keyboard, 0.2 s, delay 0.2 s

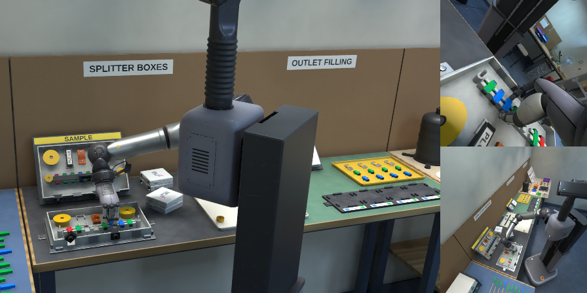R -259 820 1492, 1 100 -1, 39 -1 -92, 17, tips 14 19 105, 13 58 105, 5 38 52, -8 36 46. Base. Camera 857, 2 36 93, 100 -6 0

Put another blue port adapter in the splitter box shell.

> f2 x15 thumb 0 -6 2 index -1 7 1
